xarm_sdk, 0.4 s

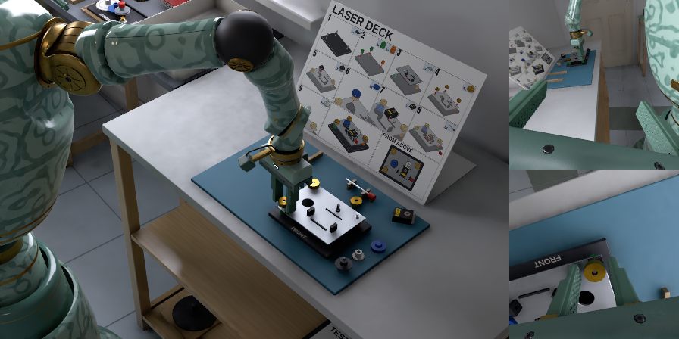R 214 -571 55, 0 0 -100, 56 83 0, 33. L 392 42 256, -40 -89 -22, -80 45 -39, 110. Base. Camera -965 -903 1195, 72 24 -65, 32 -95 0
right.set_servo_cartesian([213.8, -571.3, 55.2, 179.7, 0.0, 145.8])
right.set_gripper_position(257)
left.set_servo_cartesian([391.8, 42.2, 255.7, -119.1, -63.5, -177.5])
left.set_gripper_position(850)
base.move(0.0, 0.0, 0.0)

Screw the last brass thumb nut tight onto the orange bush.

right.set_servo_cartesian([216.4, -575.0, 81.3, 179.7, 0.0, 150.7])
left.set_servo_cartesian([391.8, 42.3, 255.7, -119.0, -63.5, -177.5])
